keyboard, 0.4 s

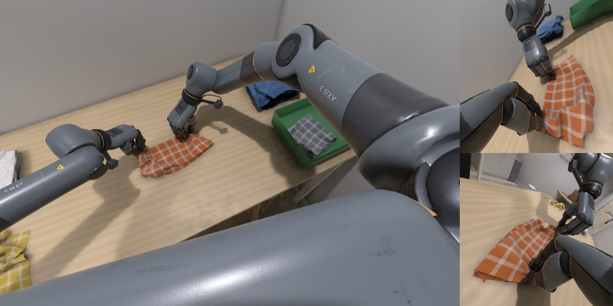R -157 644 413, 0 100 1, -78 1 -63, 0, tips 17 35 124, 24 51 125, 6 50 125, -13 48 121. L -302 608 324, 0 100 -1, -42 -1 -91, 0, tips 17 -40 124, 24 -55 124, 6 -53 126, -13 -48 121. Base. Camera 662, 0 89 46, 100 0 0

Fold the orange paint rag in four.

R> d2 r10 s2 thumb 0 1 -1 L> d1 r4 w1 e1
